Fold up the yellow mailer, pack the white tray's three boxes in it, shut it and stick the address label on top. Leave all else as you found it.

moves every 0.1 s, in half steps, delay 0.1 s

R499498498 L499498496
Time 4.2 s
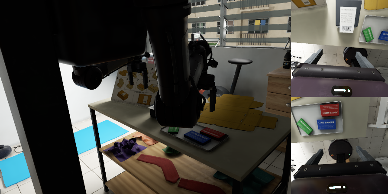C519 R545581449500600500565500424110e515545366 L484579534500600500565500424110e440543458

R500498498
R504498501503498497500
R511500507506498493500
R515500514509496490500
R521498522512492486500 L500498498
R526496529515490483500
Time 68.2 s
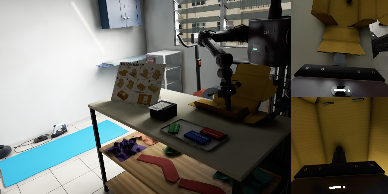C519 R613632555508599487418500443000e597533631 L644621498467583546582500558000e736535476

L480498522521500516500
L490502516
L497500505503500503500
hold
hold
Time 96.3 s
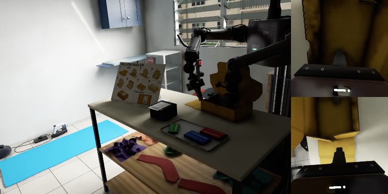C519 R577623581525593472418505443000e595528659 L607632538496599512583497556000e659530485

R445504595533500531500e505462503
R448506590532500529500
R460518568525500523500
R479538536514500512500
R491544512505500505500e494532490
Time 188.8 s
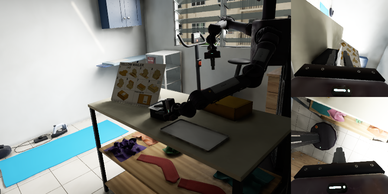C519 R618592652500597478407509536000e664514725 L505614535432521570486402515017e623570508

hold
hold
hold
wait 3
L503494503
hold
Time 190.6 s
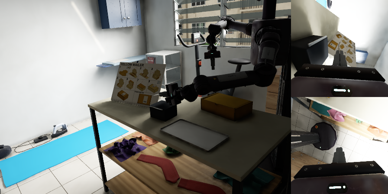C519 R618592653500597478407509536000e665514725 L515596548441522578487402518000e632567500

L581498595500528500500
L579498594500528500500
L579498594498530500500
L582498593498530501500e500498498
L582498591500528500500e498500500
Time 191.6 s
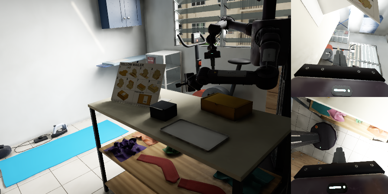C519 R618592653500597478407509536000e664514725 L558596600490524596498403524000e636571500

L581498588498528500500
L581498588500528500500
L579498588500528500500
L574498583498526500500
L547496551498516500500
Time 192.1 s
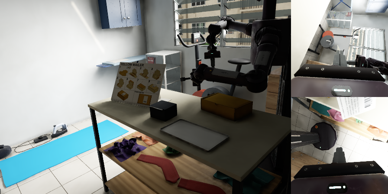C519 R618592653500597478407509536000e664514725 L579596625516525596504403525000e629577509

hold
hold
L501500496
hold
hold
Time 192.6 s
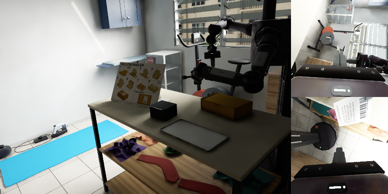C519 R618592653500597478407509536000e664514725 L583596629520526595505403525000e627579513

L502500500
L500502498
hold
hold
hold
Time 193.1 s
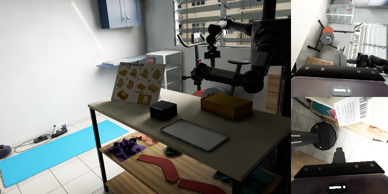C519 R618592653500597478407509536000e664514725 L583596628520525595505403525000e627579513

B500500502
B500500509
B500500520
B500500532
B500500542
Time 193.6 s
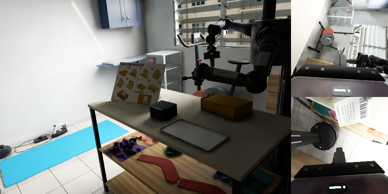C519 R616592649501597477406509532000e661514724 L582596624516526595504403525000e629579510

B499500551
B499500558
B500500565
B500500570
B499500574
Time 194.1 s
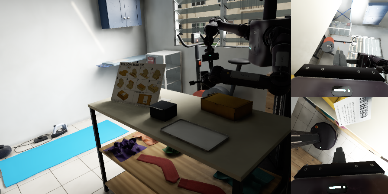C519 R608592629506597478401509511000e638514713 L581596597495526597498403525000e650579498

B499500576
B500500576
B500500575
B500500572
B499500567
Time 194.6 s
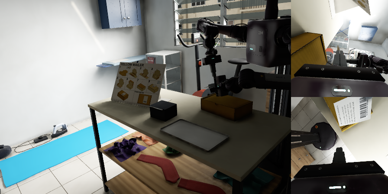C519 R605592601512597481402509482000e609514690 L589596562467526591491403524000e684579488

B499501561
B500501554
B500500545
B500499536
B500500525
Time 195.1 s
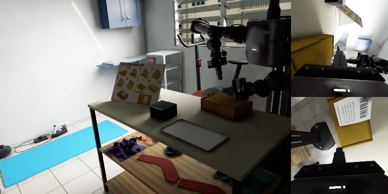C519 R609592581516597484408509462000e593514667 L601596539448525582486403521000e711579486

B500500514
hold
hold
hold
hold
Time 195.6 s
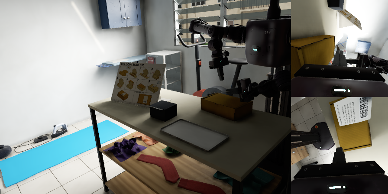C519 R610592578516597485410509458000e590514661 L603596536446525580485403521000e717579487

hold
L497522505500502500500
R505500497 L491546510498502501500
R516506471 L491548510498502501500
R529510441500498500500 L497540505
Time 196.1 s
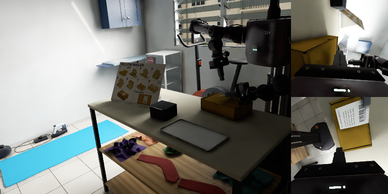C519 R610593576516597485409509458000e590514661 L602603537446526580486403522000e715580488

R537514429 L500534500
R539514427500498500500 L502528499
R536516431e505502417 L502516500
R532524440498498501500
R522536460498498501500 L501498504
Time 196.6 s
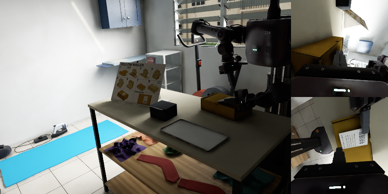C519 R620597557517598486410509457000e589515639 L601611537447526581486403522000e713582489

R513546481
R504552493
R502552500
R501540504
R501526502
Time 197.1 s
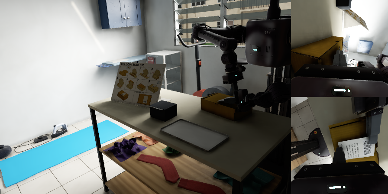C519 R622611552517597485411509456000e589522630 L601610537447526581486403522000e713582490

R500520502
R501518502
R501512502
hold
hold
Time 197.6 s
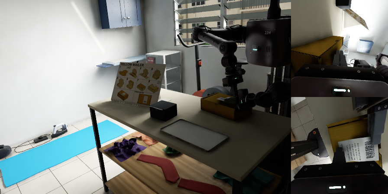C519 R622614552516597485411508456000e589524630 L602610537447526581486403522000e713582489

L498498501500500500510
hold
hold
hold
hold
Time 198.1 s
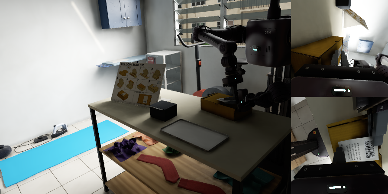C519 R622614552516597485411508456000e589524630 L601610537447526581486403522010e713582489

hold
L511496490
L522490470
L533482453500500500503
L538474446
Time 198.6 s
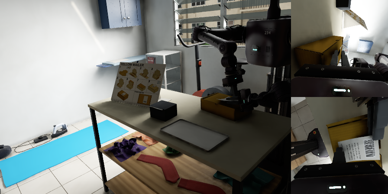C519 R622614552516597485411508456000e589524630 L604609532447526581486403522010e715580488

R503506505 L539460442500500500516
R503494505 L542442438
R494488499 L545430437500500500523
R480488489e504488491 L547426438
R478498488 L536442454
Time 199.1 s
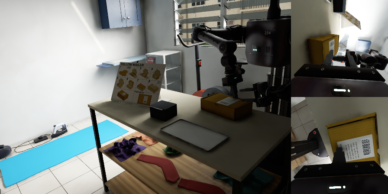C519 R621613551517597485411508456000e589524630 L616595514446526580486403522040e725570482

R489510495 L518472480
R498514500
R500512502
R500504502
R500494502
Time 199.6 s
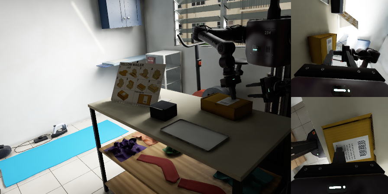C519 R618614550517597485411508456000e589523629 L619589510447526581486403522040e729564481

R492488498
R478490488
R476500488
R489510495
R500514500
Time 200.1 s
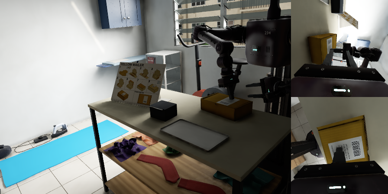C519 R614613547517597485411508456000e589523628 L619589510447526581486403522040e729564481

R501510502
R501504502
R501494502
R493488496
R478490488
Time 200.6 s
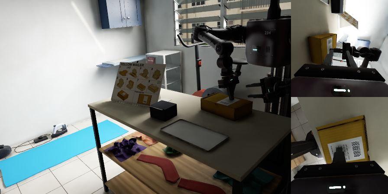C519 R614614547517597485411508456000e589524627 L619590510447526581486403522040e729564481

R478500488
R489510495
R498514501
R501510502
R501504502
